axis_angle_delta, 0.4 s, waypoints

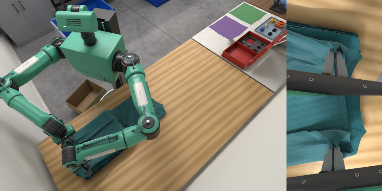R 554 40 933, 0 0 -100, 87 -49 0, 2. L 642 203 935, 0 0 -100, 86 -50 0, 4. Base. Camera 651 604 1900, -46 -24 -86, -36 93 -7

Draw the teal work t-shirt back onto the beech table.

right position: -0.4 0.2 0.8; rotation: -0.31 0.78 -0.54 0.1; gripper: 0.0
left position: -0.3 0.5 0.7; rotation: 0.39 0.71 -0.59 0.1; gripper: 0.6
base: 0.0 0.0 0.0
